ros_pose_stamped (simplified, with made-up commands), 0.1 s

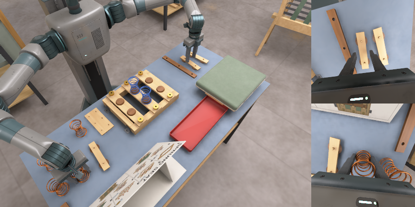R 669 -480 875, 0 0 -100, 0 -100 0, 58. L 546 439 910, 0 0 -100, 8 100 0, 50. Base. Camera 1087 -395 1771, -42 39 -82, 70 71 -2
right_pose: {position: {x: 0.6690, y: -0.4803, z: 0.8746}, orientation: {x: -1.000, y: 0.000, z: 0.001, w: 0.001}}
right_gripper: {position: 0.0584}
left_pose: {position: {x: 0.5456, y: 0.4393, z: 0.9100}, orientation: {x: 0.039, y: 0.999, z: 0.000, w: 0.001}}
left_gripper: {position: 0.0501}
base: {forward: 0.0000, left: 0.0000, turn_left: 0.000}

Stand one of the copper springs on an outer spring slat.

right_pose: {position: {x: 0.6689, y: -0.4791, z: 0.8849}, orientation: {x: -1.000, y: -0.001, z: 0.001, w: 0.000}}
right_gripper: {position: 0.0466}
left_pose: {position: {x: 0.5457, y: 0.4392, z: 0.9100}, orientation: {x: 0.039, y: 0.999, z: 0.000, w: 0.001}}
